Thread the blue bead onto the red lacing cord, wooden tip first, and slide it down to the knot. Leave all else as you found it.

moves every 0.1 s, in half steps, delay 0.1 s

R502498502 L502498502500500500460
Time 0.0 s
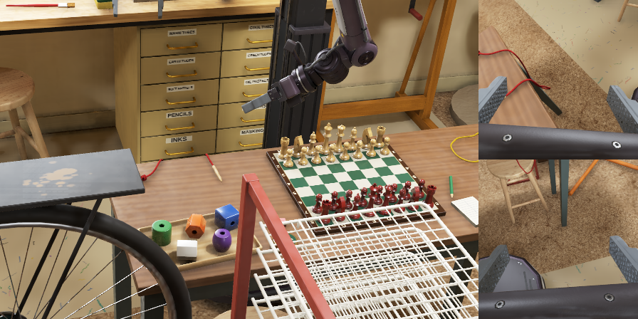C534 R445728762506567426401497489110e468671882 L522740669419558506531534589110e556633647

L498496496500494500500
R500500502 L491494486502486502500
L487492475506478502500
L482492465506472502500
L480490461506468502500
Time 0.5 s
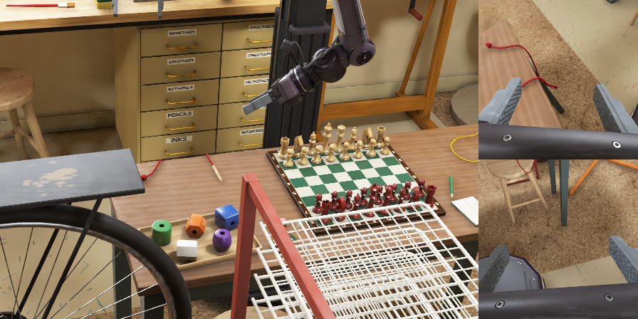C534 R445728762506568426401497489110e468671882 L519739665418557497519531593072e556633646

L480488459508466502500
L478488459508464502500
L478488457508464502500
L480488457508464502500
L482490459508464502500
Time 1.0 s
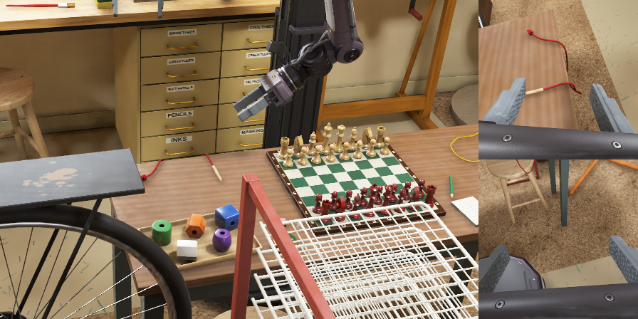C534 R445728762506568426401497489110e468671882 L513736652422557475486524596070e554630646

L482490459508464502500
L482488459508464502500
L482490459508464502500
L484492459506464502500
L486494459506464502500
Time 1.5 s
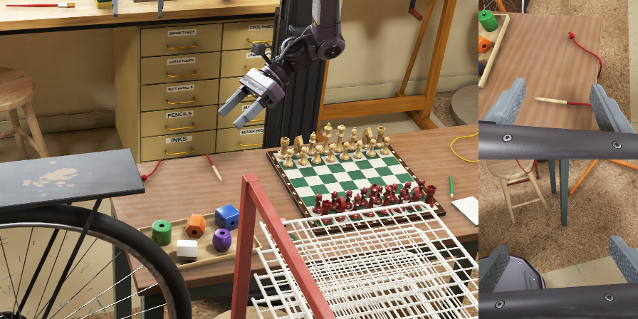C534 R445728762506568426401497489110e468671882 L508734640433559454453515587070e552626646

L490494458508464502500
L490494458508464502500
L490498460508464502500
L492500460508464502500
L494500460508466502500
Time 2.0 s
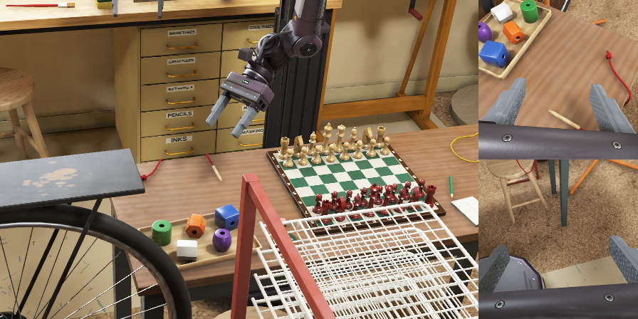C534 R445728762506568427401497489110e468671882 L504734628451562438426508566070e550620646

L496500460510466502500
L498502460510464502500
L498502460508462502500
L500504462508464502500
L502506462510464500500
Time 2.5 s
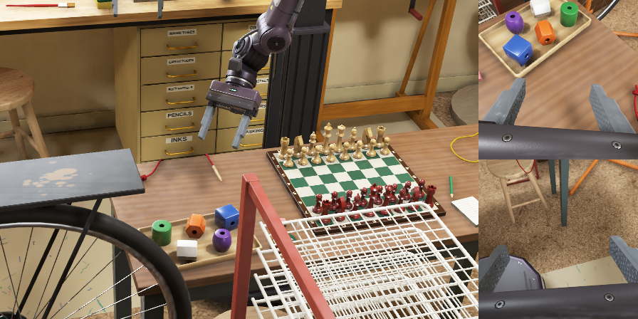C534 R445728762506568426401497489110e468671882 L502735616473566430407502538070e551615647

L504510462510464500500
L506510462508464502500
L506510462508464502500
L506510464510462502500
L508512464510462500500
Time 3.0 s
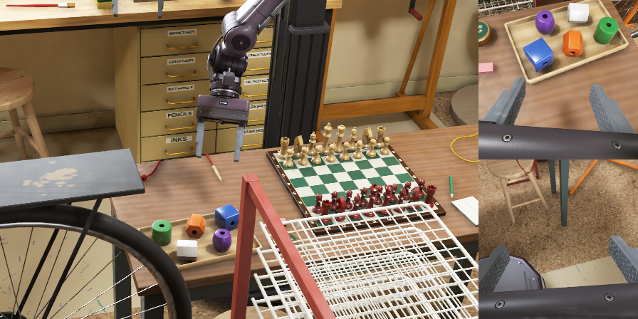C534 R445728761506568427401497489110e468671882 L503738604496572431400498504070e555623647

L508512464508464500500
L506512464508464502500
L506512464508464502500
L506512464508464502500
L506510466508466502500
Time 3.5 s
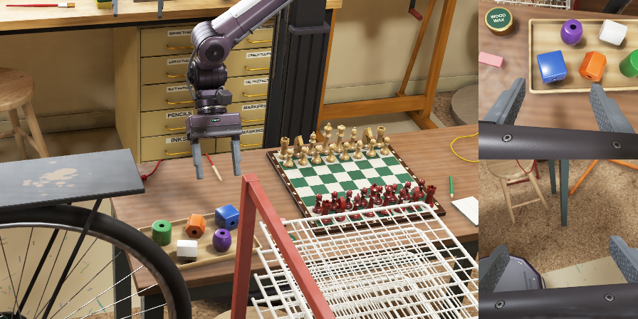C534 R445728761506568427401497489110e468671882 L504742593518578440405498469070e552637645

L504510468508468500500
L503508474506472500500
L503506482504478502500
L504502490502488502500
L502498498500496500500
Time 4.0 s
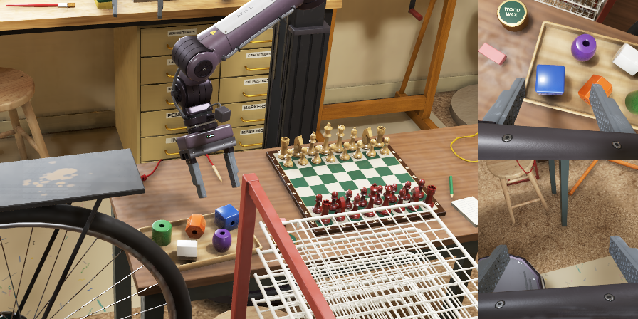C534 R445728761506568427401497489110e468671882 L505745585531582452416500445070e544650646

hold
hold
hold
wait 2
L504496504
L504494504
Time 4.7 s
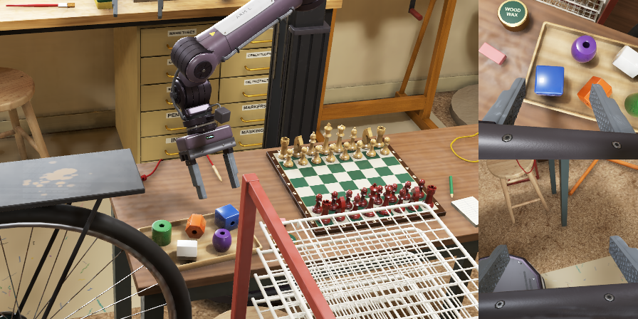C534 R445728761506568427401497489110e468671882 L505745585532582452417500445070e543651646

hold
hold
L502502502500500500484
L506516504500498500500
L512530503
